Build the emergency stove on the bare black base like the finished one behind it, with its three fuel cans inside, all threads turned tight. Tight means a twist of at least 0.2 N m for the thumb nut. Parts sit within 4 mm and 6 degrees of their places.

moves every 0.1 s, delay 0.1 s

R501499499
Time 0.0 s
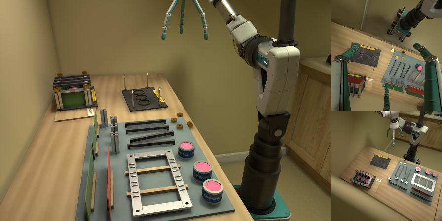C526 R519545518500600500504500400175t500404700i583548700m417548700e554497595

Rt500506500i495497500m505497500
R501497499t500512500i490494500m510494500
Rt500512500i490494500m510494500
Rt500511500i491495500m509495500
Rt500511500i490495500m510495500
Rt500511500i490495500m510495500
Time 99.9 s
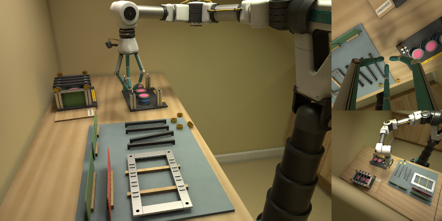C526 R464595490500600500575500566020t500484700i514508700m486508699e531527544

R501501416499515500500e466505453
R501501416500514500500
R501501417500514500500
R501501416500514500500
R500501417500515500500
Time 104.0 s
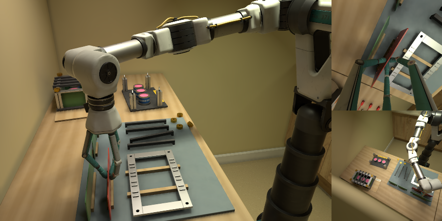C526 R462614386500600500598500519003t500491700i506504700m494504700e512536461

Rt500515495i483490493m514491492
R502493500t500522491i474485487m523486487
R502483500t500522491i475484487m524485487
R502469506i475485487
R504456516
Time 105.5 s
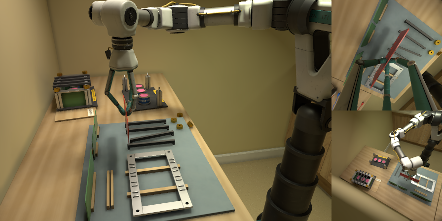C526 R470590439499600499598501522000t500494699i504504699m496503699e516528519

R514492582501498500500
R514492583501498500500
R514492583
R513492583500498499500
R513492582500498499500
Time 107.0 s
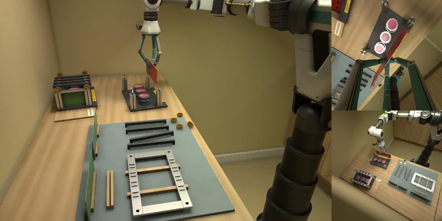C526 R485584543500600500596500529000t500494699i504504699m496503699e571517572

R505522527
R503518512
hold
hold
R502500499
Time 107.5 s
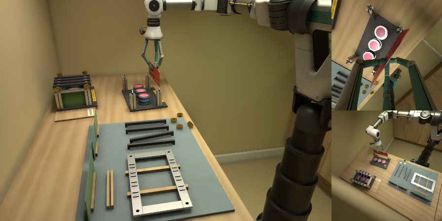C526 R487592553500600500596500529000t500494699i504504699m496503699e574516573

hold
hold
R501498499
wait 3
R501498499499500500500
R501498498
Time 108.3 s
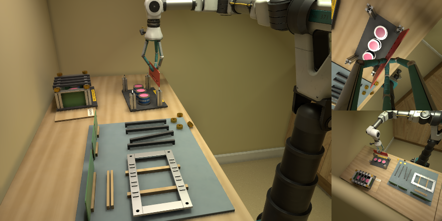C526 R487592553500600500596500529000t500494699i504504699m496503699e574516573

R501498498
hold
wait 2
R500498499501500501500
R498499499502499501500
R497501499
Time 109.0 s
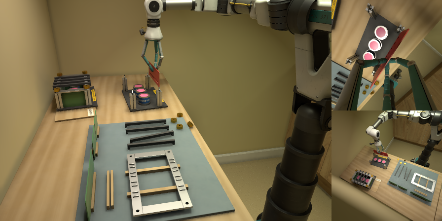C526 R486592553499600500596500530000t500494699i504504699m496503699e574516573

R499503499
R500504499
R502504499
R502504499
R501505499
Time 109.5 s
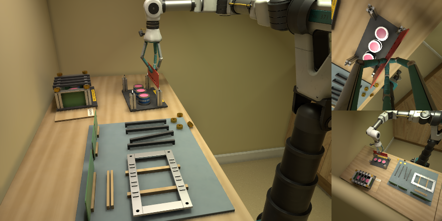C526 R485594553499600501595500530000t500494699i504504699m496503699e573517573

R501505499
R501505499
R501505499
R502505499
hold
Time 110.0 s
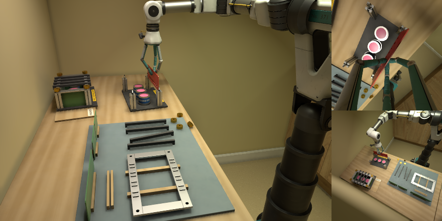C526 R485597553499600501595500530000t500494699i504504699m496503699e573517573

R502501499
hold
hold
hold
R501506499
R501514499
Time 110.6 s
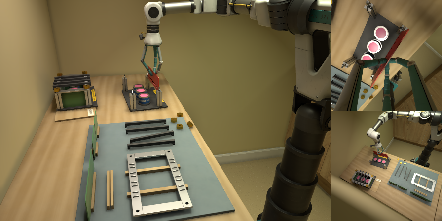C526 R485598553499600501595500530000t500494699i504504699m496503699e573517573

R501525499
R501531499
R501530499
R501526499
R502518499
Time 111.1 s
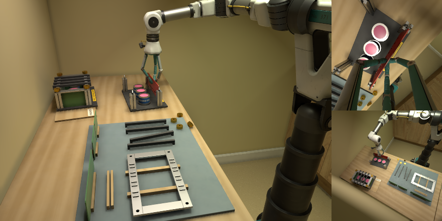C526 R485609553500600501595500530000t500494699i504504699m496504699e572518572

R502512499t500516494i481488491m518489491
R502506499t500505498i494496497m506496497
Rt500499500i501500500m499500500
Rt500499500i501501500m499501500
Rt500499500i501501500m499501500
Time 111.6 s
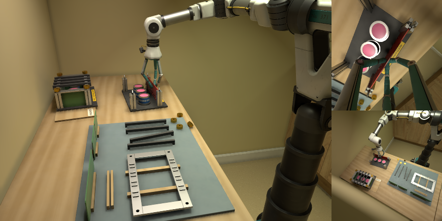C526 R485614553499600501595500530002t500492699i505505699m495504699e571519572

Rt500498500i502501500m498501500
Rt500495500i504502500m496502500
Rt500495500i505501500m495501500
Rt500497500
hold
Ri501500500
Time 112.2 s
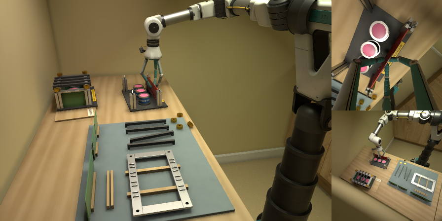C526 R485614553499600501595500530013t500486699i511507699m489506700e571519572

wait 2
R501488499
R501477498t500497500i503502500m497502500
R500464493
R499457485t500498500
R494460465i501500500
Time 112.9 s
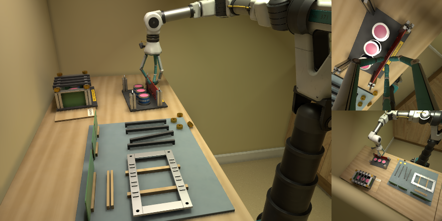C526 R485607552499600501595501530019t500484699i514508699m486508700e572518572

R490469445
R486481428e464510485
R485490419500501500500e457511480
R484495414500502500500e452512474
R484498414e450512470
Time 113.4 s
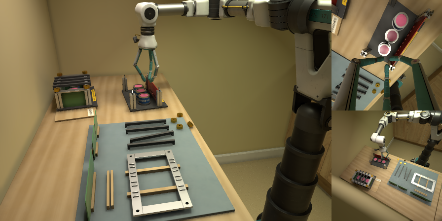C526 R480597527499600501596500530020t500484699i514508699m486508700e562521568

R484499413500502500500
R484500414500502500500
R484499413499502500500
R484499413499502500500
R484499413499502500500
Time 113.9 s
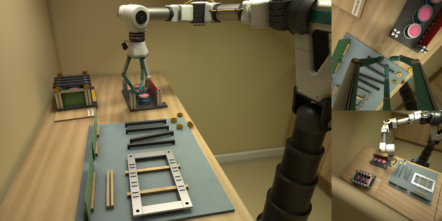C526 R472597491500600501596500527020t500484699i514508699m486508700e540526553

R484500414500502500500
R485500414500502500500
R485500414500502501500
R485499414500502501500
R485499414499502501500
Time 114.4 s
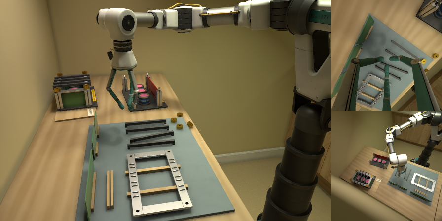C526 R464598452500600501597500524020t500484699i514508699m486508700e518530522

R484500414499502501500
R484500414499502501500
R484499414500502501500
R485499414500502501500
R485500414500502501500
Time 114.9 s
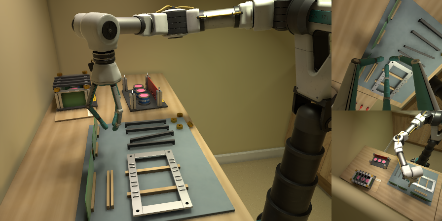C526 R457598420500600501598499521020t500484699i514508699m486508700e509530495

R485500415
R486503422
R488508434
R493513455
R496516475
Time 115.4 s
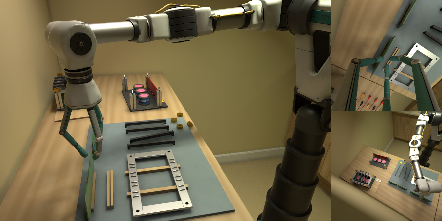C526 R450601386501600501598499520020t500484699i514508699m486508700e514526449

R499513490
R500507498499501501500
hold
hold
hold
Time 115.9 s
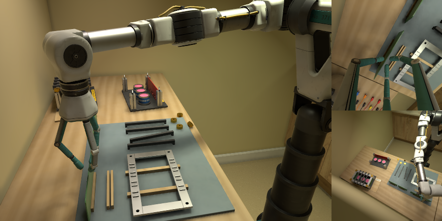C526 R449604383500600500598500519020t500484699i514508699m486508700e515527445

hold
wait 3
R503499501
hold
hold
hold
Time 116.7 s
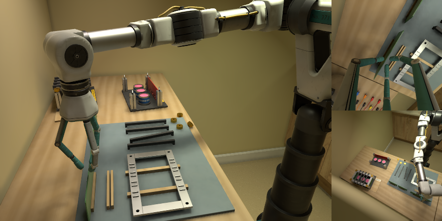C526 R450604383500600500598500519020t500484699i514508699m486508700e515527446

hold
R503505500
R504511501
R504518501
R503521501t500502500i498499500m502498500
R503520501t500505500i496498500m504497500
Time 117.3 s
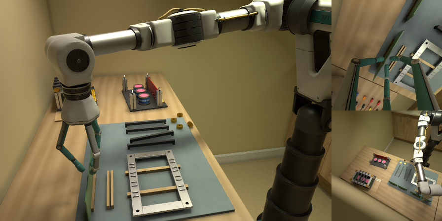C526 R450608383500600500598500519020t500484699i514508699m486508700e515529446

R503516500501499500500m504497500
R502509500t500505500i496498500m505498500
Rt500505500i496498500m505498500
R503500500500500500500t500505500i496498500m505498500
R503499500t500505500i496498500m504497500
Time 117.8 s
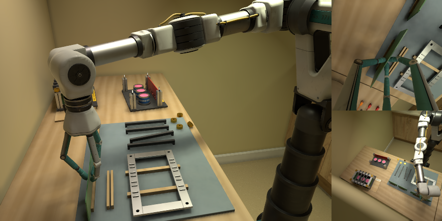C526 R450614384500600501598500520006t500491700i508505699m492505700e516531443

Rt500499500i496497500m500499500
R502499500i496497500
Rt500503499i499498499m503497499
Rt500512496i490494495m512492495
Rt500519493i481489490m522487490
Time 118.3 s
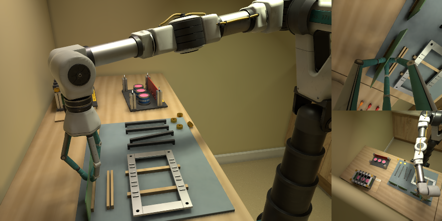C526 R450614384500600500598500519002t500491700i505504700m494504700e516532443

R502493500t500523490i475485486m526484486
R503483500i476485487
R503466501t500521491
R503450502
R502440511
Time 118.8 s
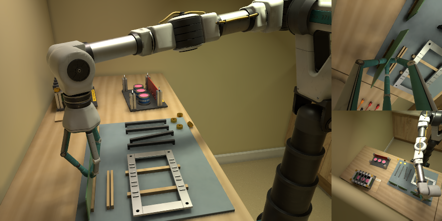C526 R450608384500600501598500519000t500494699i504504699m496504699e515528446

R503441527
R504449546
R504461565500499500500
R505472576
R505482582500498499500
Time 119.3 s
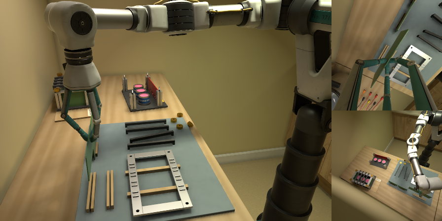C526 R450589396499600500598501520000t500494699i504504699m496504699e509522465

R505488583
R505493584500498499500
R505495584500498499500
R505496584
R505496584501498499500
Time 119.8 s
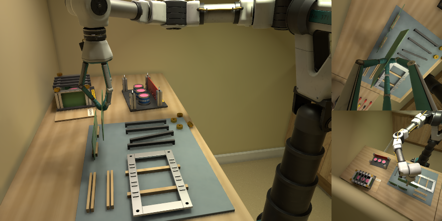C526 R452584431499600500598501522000t500494699i504504699m496504699e509522499

R504495584501498500500
R504495584501498500500
R504495584500498500500
R505495584500498499500
R504496584501498499500
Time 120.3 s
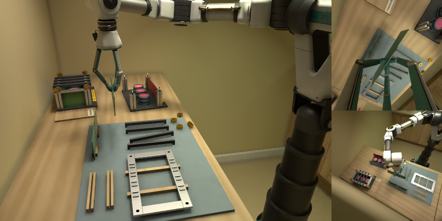C526 R453583467500600500597500525000t500494699i504504699m496504699e519523526

R504496584501498499500
R504495584501498500500
R505495584
R505495584500498500500
R504497584
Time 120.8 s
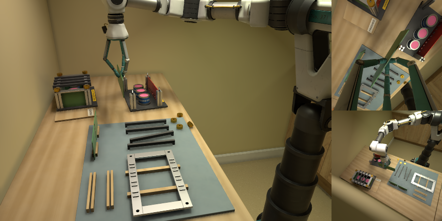C526 R454582502500600500596500528000t500494699i504504699m496504699e532522545

R504499584501498500500
R504506578
R504515566
R504522548
R503524528
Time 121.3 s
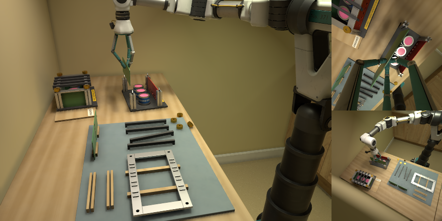C526 R456584538501600500596499530000t500494699i504504699m496504699e543521556

R502519512
hold
R502503499500500501500
R502499499
hold
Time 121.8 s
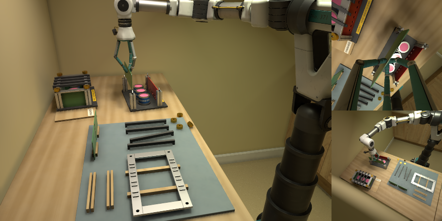C526 R456591543500600501596500530000t500494699i504504699m496504699e545523557

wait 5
R501498498
hold
hold
hold
R501498499
R500499499499499498500
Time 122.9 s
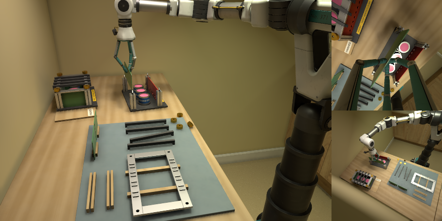C526 R456591543500600501596500530000t500494699i504504699m496504699e545523557

R499501499498499497500
R499504499
R500505499
R502505500
R502505499
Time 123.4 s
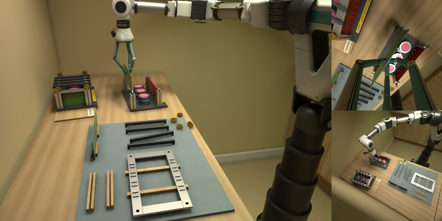C526 R455593543503600499595498530000t500494699i504504699m496504699e543523555

R502505499
R501505499
R501505499
R502505499
R502505499
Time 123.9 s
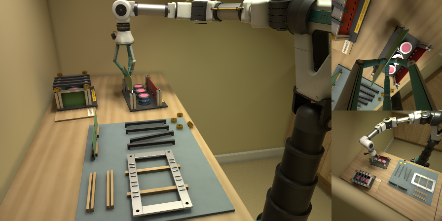C526 R455596543503600499595498530000t500494699i504504699m496504699e543524555

R502505499
hold
hold
hold
hold
R502505499
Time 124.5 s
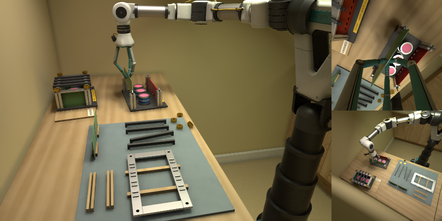C526 R455598543503600499595498530000t500494699i504504699m496504699e543525555

R502514499
R502525499
R501531499e494507495
R501530499e495509495
R501525499e495508495
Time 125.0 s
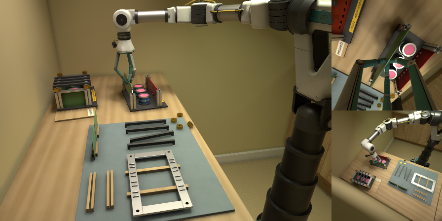C526 R455608543503600499595498530000t500494699i504504699m496504699e542527555

R502518499500500500500
R502512499t500516494i482489491m519488490
R502506499t500505498i494496497m507496497
Rt500499500i501500500m499500500
Rt500499500i501500500m499500500
